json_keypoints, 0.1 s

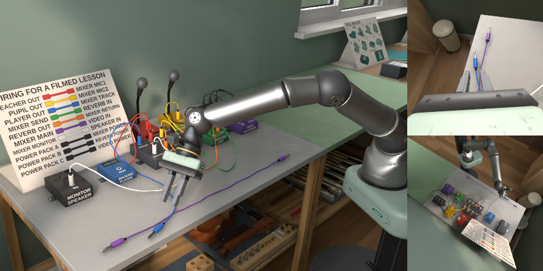R 794 66 68, 47 44 -77, 69 -73 0, 24. Base. Camera 994 938 687, -28 -86 -43, -95 30 3
{"arm": {"points": [738.4, 13.8, 160.4, 779.3, 82.3, 68.2, 809.2, 50.7, 68.3]}, "base": [0.0, 0.0, 0.000]}

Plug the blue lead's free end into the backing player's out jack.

{"arm": {"points": [737.4, 13.1, 146.3, 779.3, 81.7, 54.5, 809.1, 49.9, 54.7]}}
